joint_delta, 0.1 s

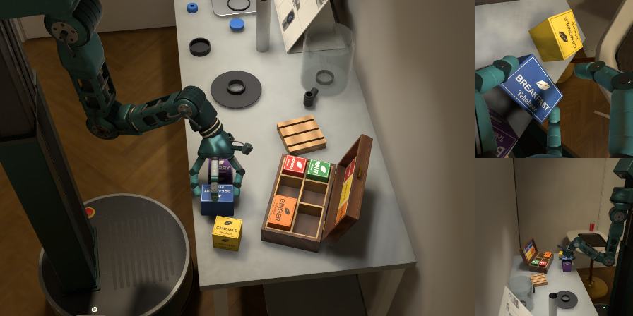R joints 23 -3 127 -12 -86 122, 342 -250 887, -15 -69 -70, -92 -16 35, 83, tips 0 -58 152, 33 19 151, -46 27 152. Torso joints 666. Base. Camera 234 -1182 2253, 11 60 -79, 98 -19 -1

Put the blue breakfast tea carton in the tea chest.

R490515516500471490490t500506500i507504501m505496500 B500500500
